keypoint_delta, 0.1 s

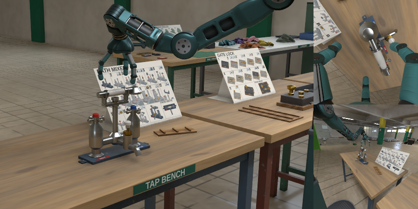R -134 319 1750, -4 100 6, -25 5 -97, 123, tips 0 -70 152, 60 35 152, -60 35 153. Base. Camera 1465, 0 24 97, 100 -1 0

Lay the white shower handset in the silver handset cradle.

R525489511478495513474498505t500500500i500501500m499500500
